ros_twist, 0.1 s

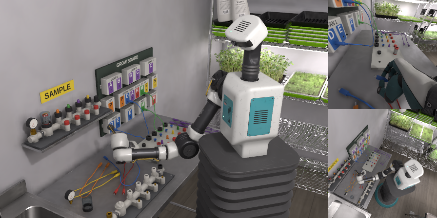R 427 -389 51, 22 -45 -87, -90 -44 0, 1, tips 17 34 106, 18 56 108, 6 45 63, -10 43 55, -22 42 50. Base. Camera 602 1132 975, -22 -89 -40, -97 24 0

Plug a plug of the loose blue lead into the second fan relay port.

twist: {linear: {x: -0.009, y: -0.043, z: 0.034}, angular: {x: -0.01, y: -0.07, z: 0.18}}
gripper: {position: 0.000}
thumb: {thumb_x: 0.007, thumb_y: 0.016, thumb_z: -0.014}
index: {index_x: 0.009, index_y: -0.008, index_z: -0.017}
middle: {middle_x: 0.000, middle_y: 0.000, middle_z: 0.000}
ring: {ring_x: 0.000, ring_y: 0.000, ring_z: 0.000}
little: {little_x: 0.000, little_y: 0.000, little_z: 0.000}
cmd_vel: {linear: {x: 0.000, y: 0.000}, angular: {z: 0.00}}
